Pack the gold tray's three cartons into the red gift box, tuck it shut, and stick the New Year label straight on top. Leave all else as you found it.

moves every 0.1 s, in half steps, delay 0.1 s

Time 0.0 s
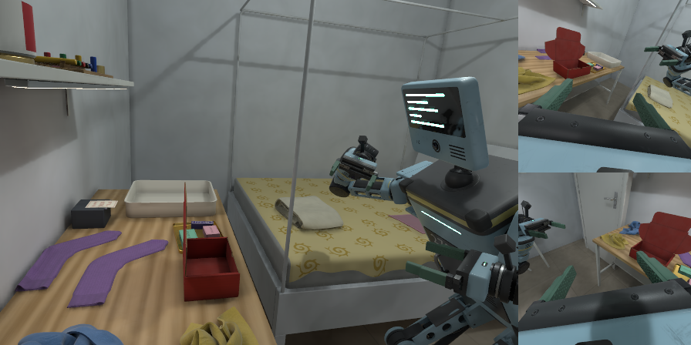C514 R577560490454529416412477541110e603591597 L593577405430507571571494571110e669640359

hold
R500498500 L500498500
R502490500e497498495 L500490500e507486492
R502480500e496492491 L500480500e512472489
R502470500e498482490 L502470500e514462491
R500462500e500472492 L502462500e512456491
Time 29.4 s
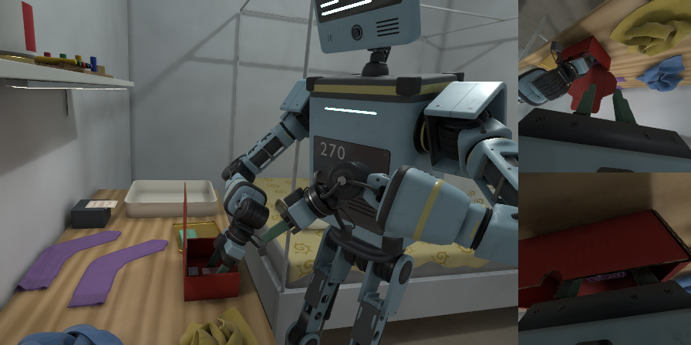C514 R477627446452587487526500403082e488573529 L512573409437571533453500411032e611543350

hold
hold
hold
R504474501
R509446502
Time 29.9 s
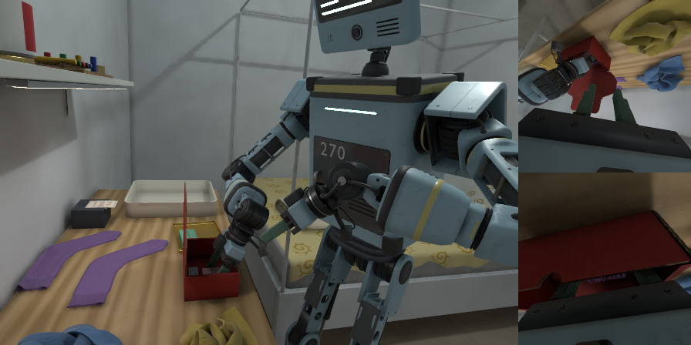C514 R477625447452587487526500404082e488572529 L512573409437571533453500411032e611543350

R511428502
R511426506500498500497e481480498
R508428517500496500500e476476511
R502438536500490500497
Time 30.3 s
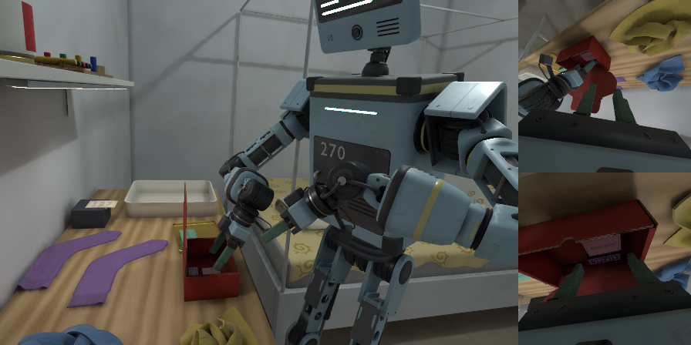C514 R480609448452587486528500404079e484568530 L512573409437571533453500411032e611543350

R492462574500480500500
R482482604500470500497
R476492622500466500500
R476494622500466500497e503404661
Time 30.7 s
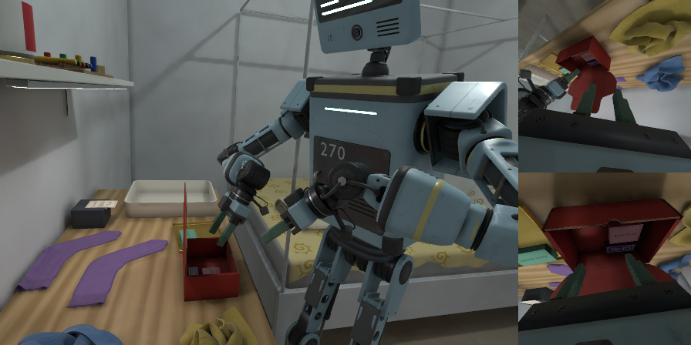C514 R476603469455586476546500411073e481558556 L512573409437571533453500412032e611543350

R473496621502462500500
R470496615502456500500
R464500598500450498500
R462504578500446498500
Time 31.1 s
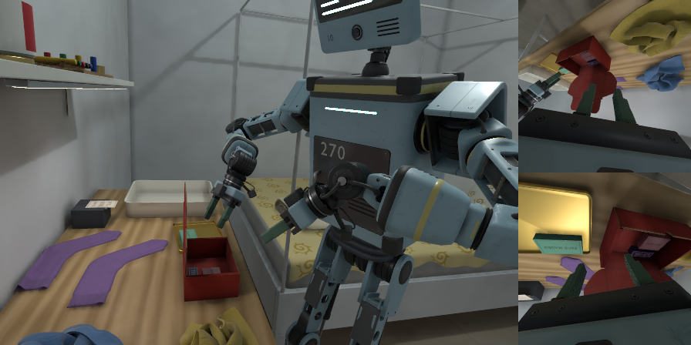C514 R470603492466587464572500431070e486532586 L512573409437571533453500412032e611543350

R462506558500448500500
R464506541500452500500
R466508530500456500500
R469508525498458500500
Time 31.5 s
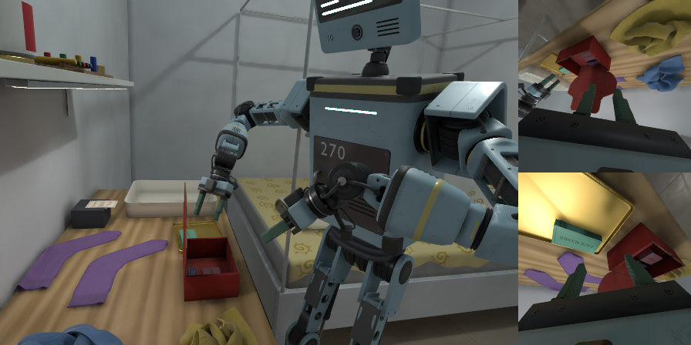C514 R462605502481587454592500461070e491520593 L512573409437571533453500411032e611543350

R470508523500458500500
R472508521500458500500
R473510518500458500500
R471510519500458500500
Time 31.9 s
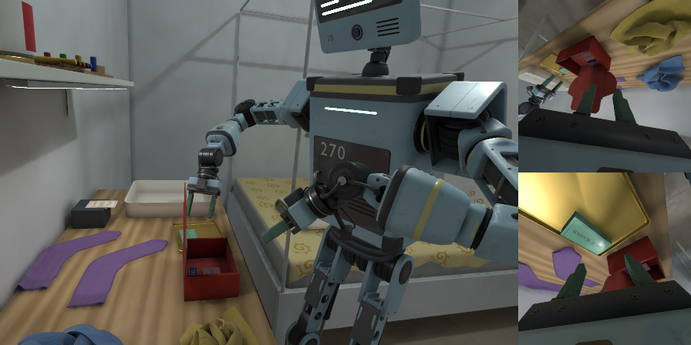C514 R456607507495587450600500491070e491520593 L512573409437571533453500411032e611543350

R468510521500454500500
R466510524500448500500
R468510523500452500500
R473508518498460500500
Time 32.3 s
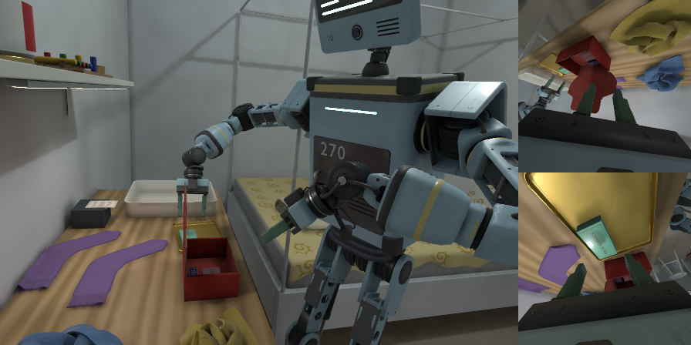C514 R449609512513587452597500525070e488525589 L512573409437571533453500411032e611543350

R484506512498476500500
R495502505500490502500
hold
hold
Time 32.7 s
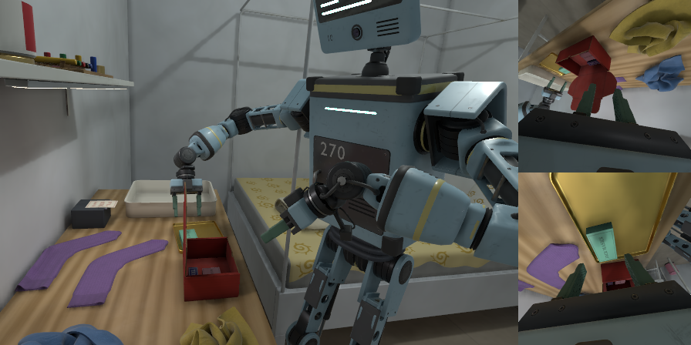C514 R447610514518587453593500536070e486527588 L512573409437571533453500411032e611543350

R504522489
R507544478500498500500
R510554473
R509548474500498500500
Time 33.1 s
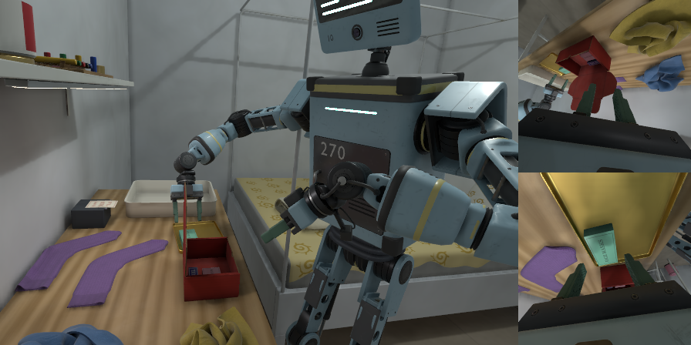C514 R448617510518586453593500537070e485532584 L512573409437571533453500411032e611543350

R509542477e489522478
R508534482
R505528485
R506526489
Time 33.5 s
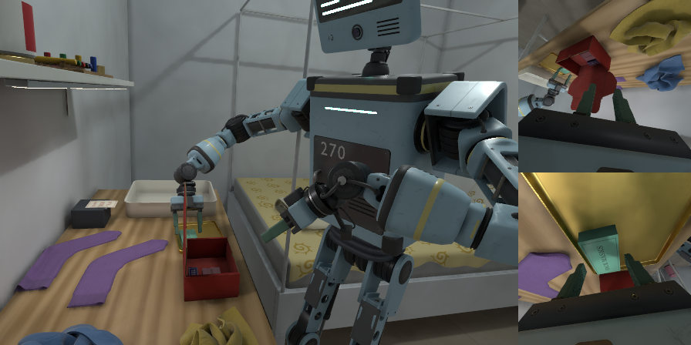C514 R450625506519586453593500538070e483536580 L512573409437571533453500411032e611543350

R504516491
hold
hold
R500500500500500500497
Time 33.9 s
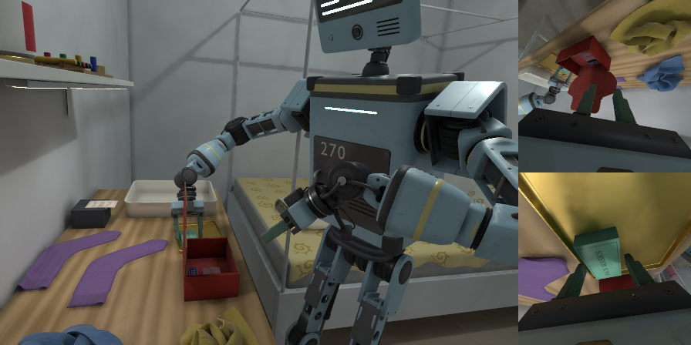C514 R450627505519586453593500538070e483538579 L512573409437571533453500411032e611543350

hold
R500500500500500500497
hold
R500500500500500500497
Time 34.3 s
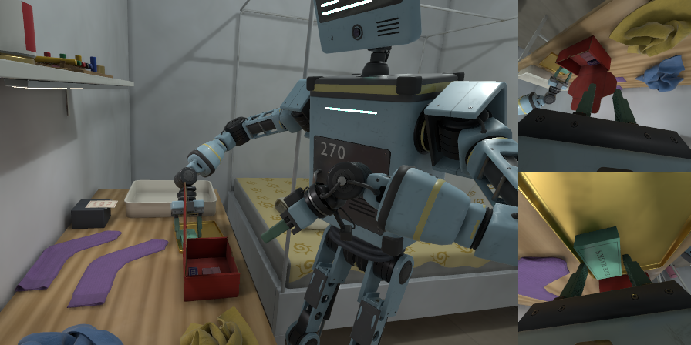C514 R450627505519586453593500538064e483537579 L512573409437571533453500411032e611543350

hold
R500500500500500500497
hold
R500500500500500500497
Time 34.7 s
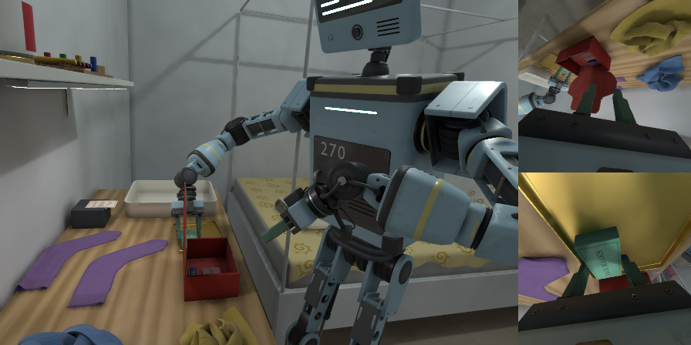C514 R450627505519586453593500538058e483537579 L512573409437571533453500411032e611543350

hold
R500500500500500500497
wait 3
R500472500500502500500
R500444500500504500500
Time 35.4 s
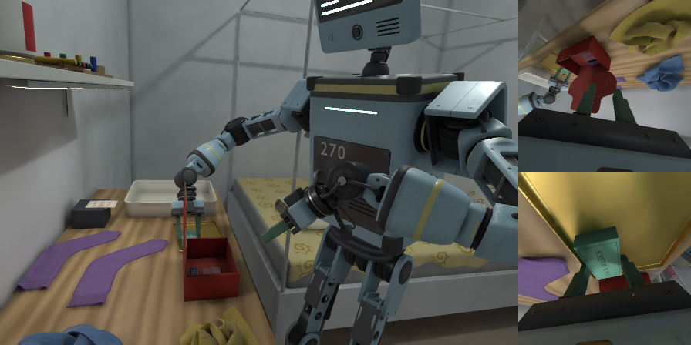C514 R450627505519586453593500537054e483536580 L512573409437571533453500411032e611543350

R498422500500508500500
R504422499500514498500
R509432494500526500500
R518452490500538500500
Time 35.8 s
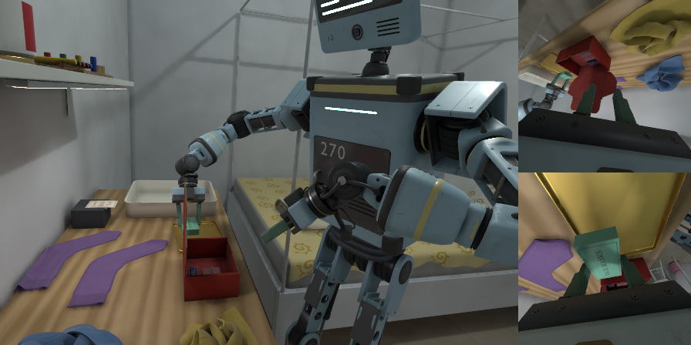C514 R450611505514587452596500529054e486527587 L512573409437571533453500411032e611543350

R524474489500546500500
R526488488500550500500
R526494488500550498500
R524494489500548498500
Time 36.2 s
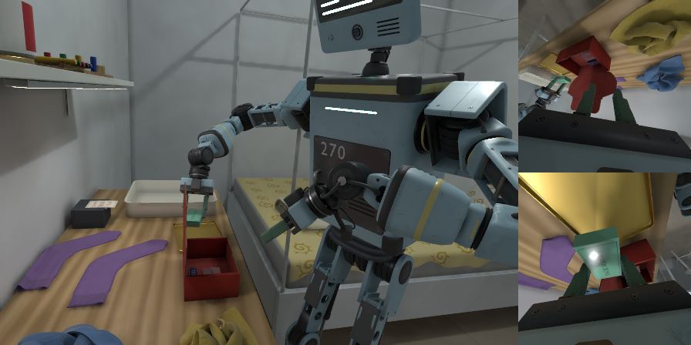C514 R456605502497587450600501495054e489522591 L512573409437571533453500411032e611543350

R524494489500546498500
R524496489500546500500
R524496489500546500500
R525496482500550500500
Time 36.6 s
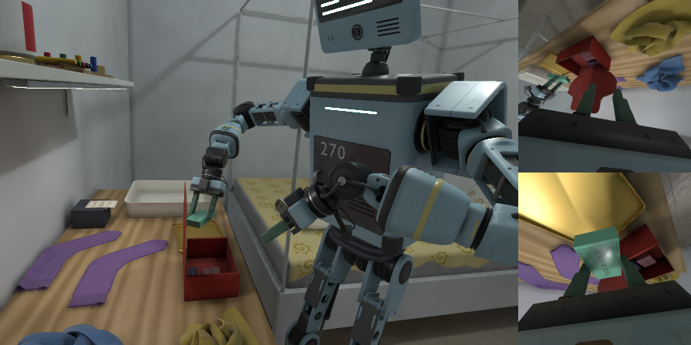C514 R461604499481587454592500462054e490522592 L512573409437571533453500411032e611543350

R525496474500554500500
R523498464498556500500
R521500454498556500500e470568447
R520502440500554500500
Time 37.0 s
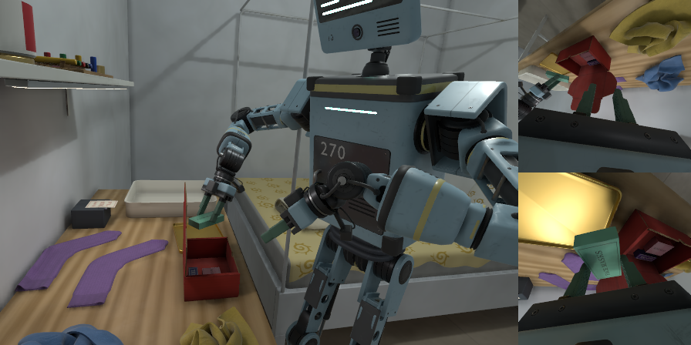C514 R466604493464587465570500429054e485533584 L512573409437571533453500411032e611543350

R516504423500552500500
R511506412500548500500
R509508410500544500500
R508506425500534500500
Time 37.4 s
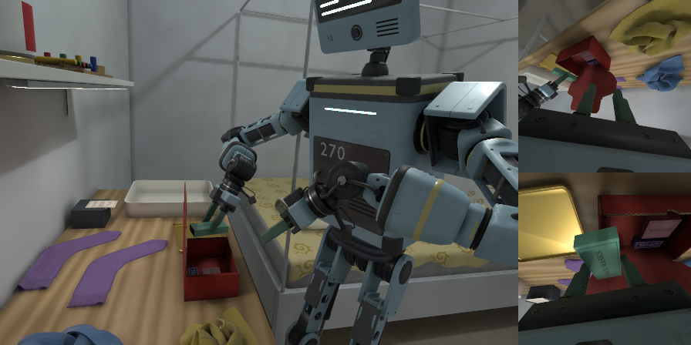C514 R469605476454587480539499408054e480555560 L512573409437571533454500411032e611543350

R507504447500524502500
R503502475500512502500
R501502494
hold
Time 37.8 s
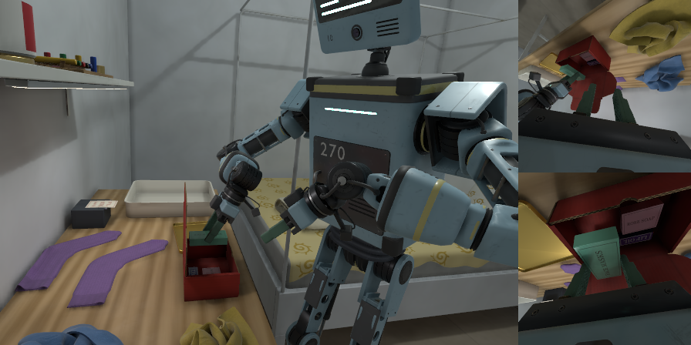C514 R470605467451586487525500403054e480560549 L512573409437571533453500411032e611543350

hold
R496524499
R493550497
R494564499e510512500
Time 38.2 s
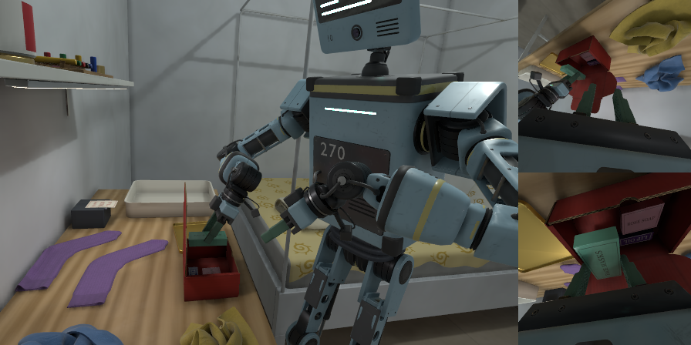C514 R470609467451586487525500403054e481562550 L512573409437571533453500411032e611543350

R494560499
R496556501500500500500
R500552500
R500538500
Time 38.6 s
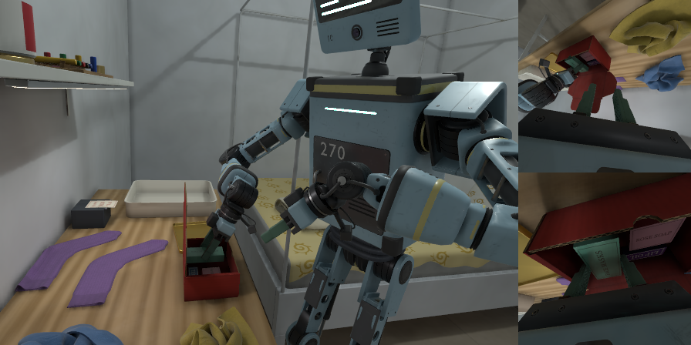C514 R469622467451586488525500403054e484565549 L512573409437571533453500411032e611543350

R500526500500500500508
R500512500
hold
R500500500
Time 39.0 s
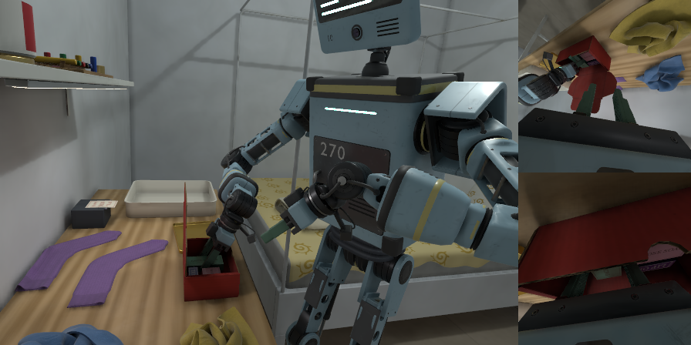C514 R469627466451586487525500403062e485566549 L512573409437571533453500411032e611543350

hold
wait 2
R504474501 L477490517497510497500
R509448502 L455480537493522495500
R509432502e482478504 L435470551490530492500
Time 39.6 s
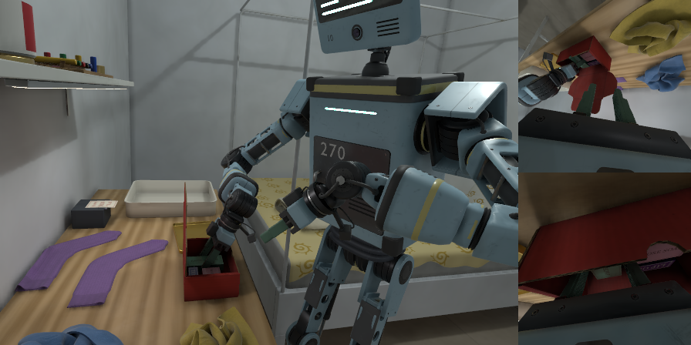C514 R470623466451586487525500403062e484565550 L509572411440572535449499414032e603542351

R509430504500500500497 L429468557490534490500
R510426508500496500500 L425466558488536490500
R510428516502488500497 L427466557488536492500
R508430535502472500500 L425464560488536492500
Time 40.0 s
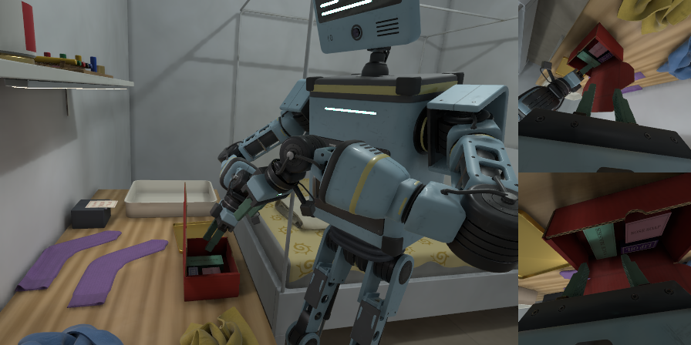C514 R471608468452586486528500404056e480559552 L493565423455579542429497430032e577536359

R505436552502456498497 L427468557488536490500
R501438561502448498500 L423472558488536490500
R497440560502446498497 L420480556488534492500
R495450550502452498500 L427494549490530492500
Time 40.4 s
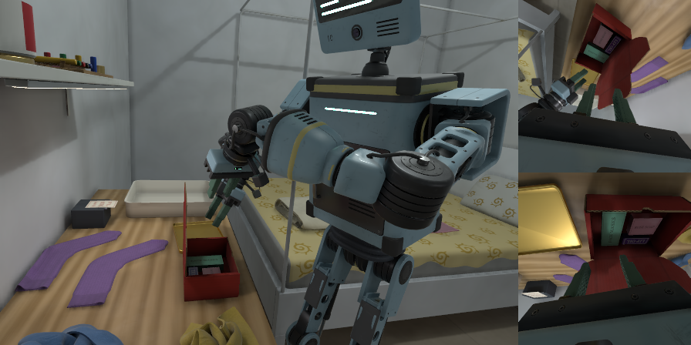C514 R472594479459587473557501418050e480542573 L477558436473585545412497452032e554528376

R490458539502456498497 L431504542490526494500
R486464532502458498500 L436510535493522495500
R480464529502454498497 L443512529493520495500
R475466528502452500500 L454512524493516497500
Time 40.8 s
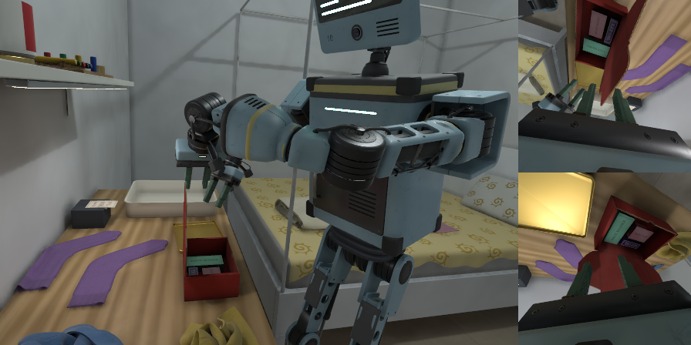C514 R470585488472588462581501442044e485525587 L462559445486589544404500471032e540521398

R468466523500448500497 L474508512
R464468520502446498500 L492504500498500500500
R460470515502446498497
R457476509502444500500
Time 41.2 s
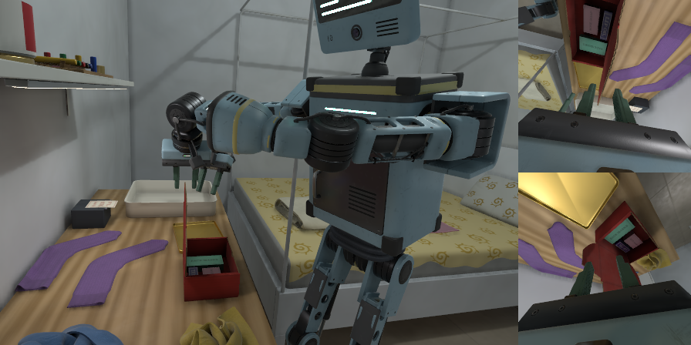C514 R462578493488589455597501476038e489517591 L458560447490590543403500476032e538519405

R447492501502444500497
R443508492500446498500 L498500500
R447522483500458500497e463534455
R459526480500472500500
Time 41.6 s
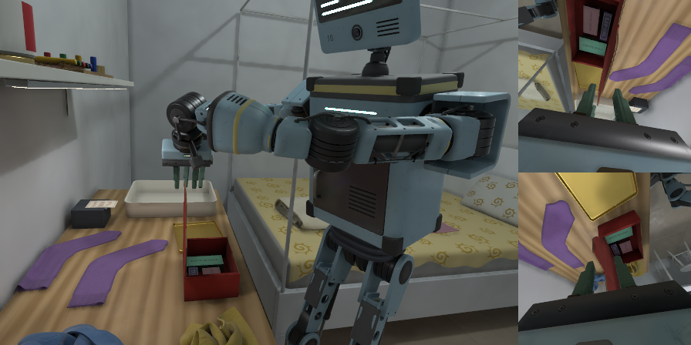C514 R451577492507589454599500515032e483523584 L458560447490590543403500476032e538519405

R479516488502486502500
hold
R500500500
R500502500500500500500
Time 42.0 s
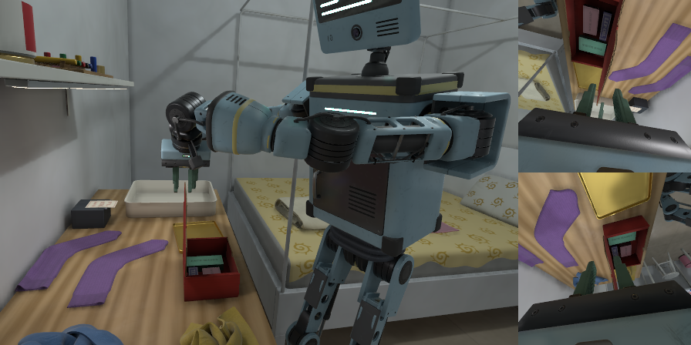C514 R447580490511589456597500524033e480525581 L458560447489590543403500476032e538519405

R500502500500500500497
L500506502
L500520510
L500532516
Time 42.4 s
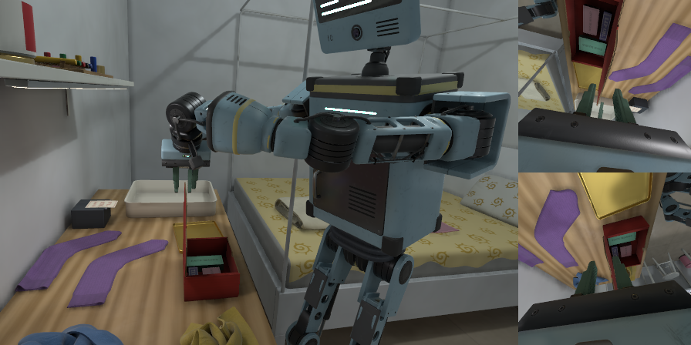C514 R447580490511589456597500524030e480525581 L458561447489590543403500476032e538520405

L498536519500502500500
L498532517
L497528515
L497526513
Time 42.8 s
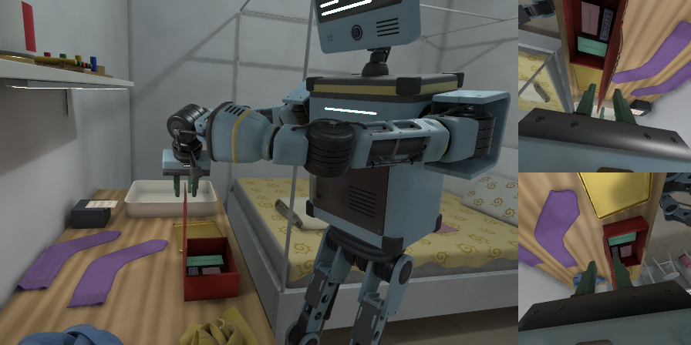C514 R447580490511589456597500524030e480525581 L457568451490590543403500477032e537524409

L497516507
hold
L500500500
L500500500500500500493
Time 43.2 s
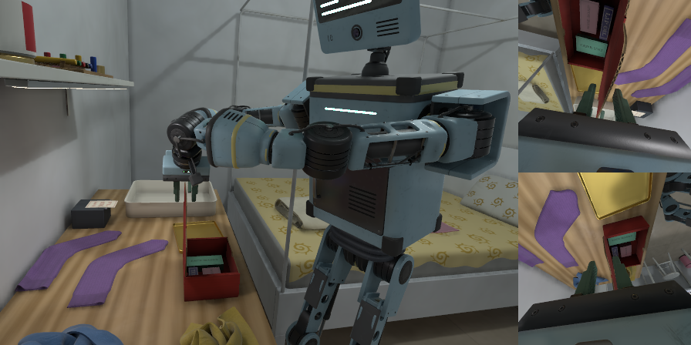C514 R447580490511589456597500524030e480525581 L457571453490590543403500477032e537525410

hold
hold
L500500500500500500493
hold
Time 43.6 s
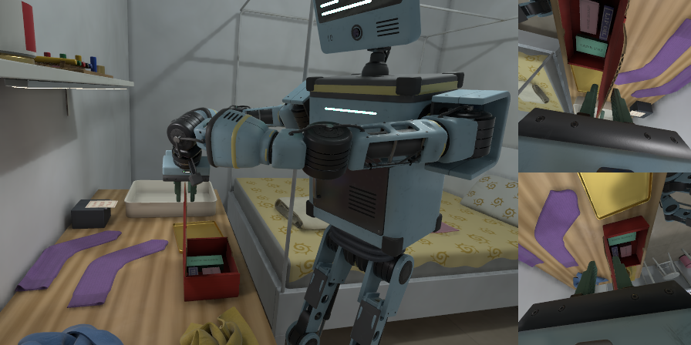C514 R447580490511589456597500524030e480525581 L457571453490590543403500477018e537525410

L500500500500500500493
hold
L500500500500500500496
hold
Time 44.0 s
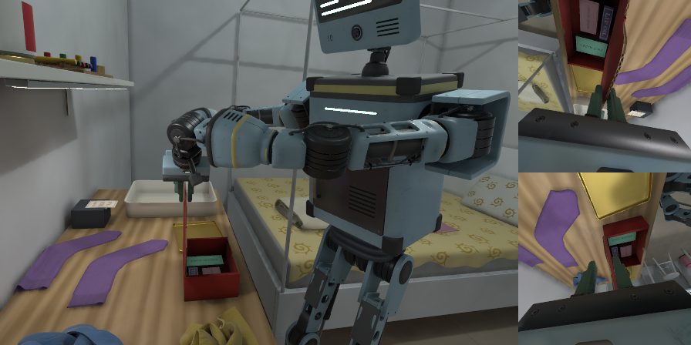C514 R447580490511589456597500524030e480525581 L457571453490590543403500477004e537525410

L500500500500500500497
hold
hold
L508500500498500511500e513506456
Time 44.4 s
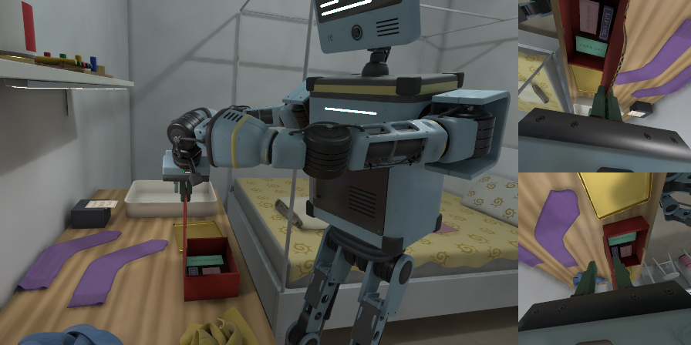C514 R447580490511589456597500524030e480525581 L457571453490590543403500477002e537525410

L515500503495500522500
L523502503492500530504
L528504506491500535500
L530504506490500539500
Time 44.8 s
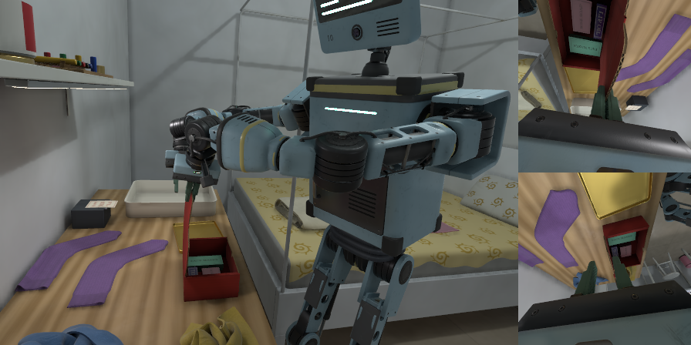C514 R447580490511589456597500524030e480525581 L461572454471588538405479476002e543528394

L530508508490502545500
L533510509488502550500
L535512509487502552500
L531514510487502552500
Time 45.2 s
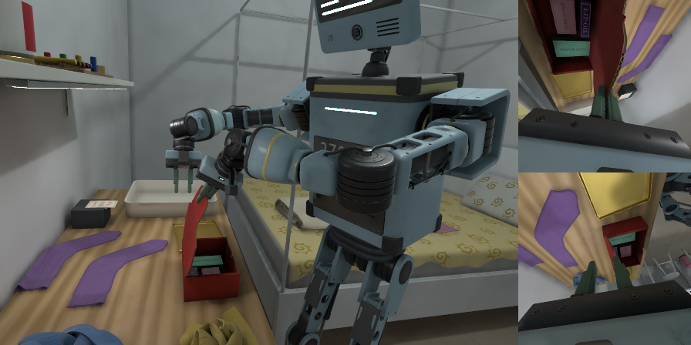C514 R447580490511589456597500524030e480525581 L468573455442575531419446480003e552534381

L522514507487502552500
L513514505489502552500
L509514504489500552500
L507514503487500552500
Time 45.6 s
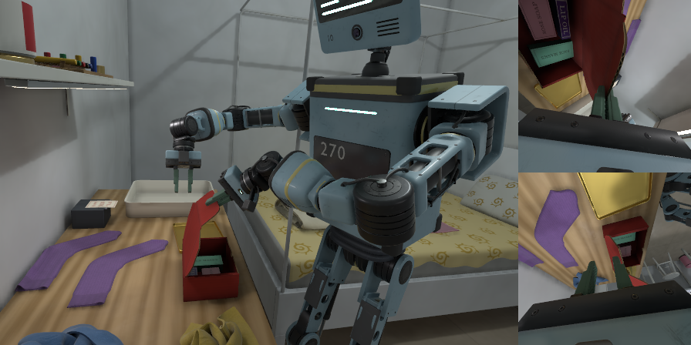C514 R447580490511589456597500524030e480525581 L473576456418551525445418486003e560547378

L504516501487500552500
L502516502487500552500
L502516502487500552500
L502516500488500550500
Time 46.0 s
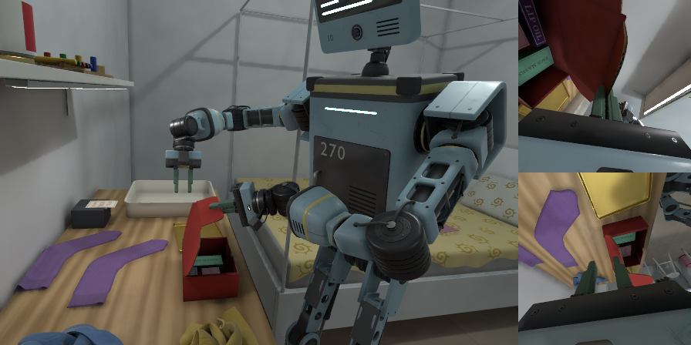C514 R447580490511589456597500524030e480525581 L474579457404519523479402495002e571565382

L500516498488498546500
L497516497489498543500e537552537
L497516497489498543500e512526528
L497518497488498546500e484502522
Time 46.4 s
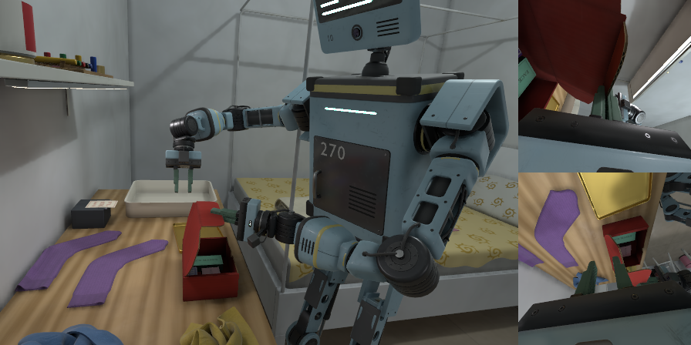C514 R447580490511589456597500524030e480525581 L474582457403489522512401502002e579576389

L495516497488498546500e471494525
L493514497490500539500
L496510499492500530500
L498506498495500515500
